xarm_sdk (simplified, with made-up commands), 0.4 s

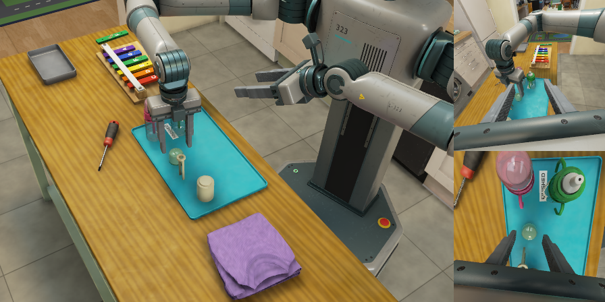R 520 -287 66, 0 0 -100, -87 49 0, 61. L 432 -121 309, -1 -86 -50, -100 1 0, 68. Camera 1188 387 1002, -56 -42 -71, -63 77 4
right.set_servo_cartesian([519.8, -287.2, 65.9, -179.9, 0.3, -119.5])
right.set_gripper_position(405)
left.set_servo_cartesian([431.7, -120.7, 308.9, 180.0, -59.9, -90.8])
left.set_gripper_position(451)

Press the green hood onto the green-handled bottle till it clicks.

right.set_servo_cartesian([520.5, -289.0, 26.5, -180.1, -0.2, -119.6])
right.set_gripper_position(312)
left.set_servo_cartesian([432.0, -120.9, 308.9, 180.0, -59.9, -90.8])
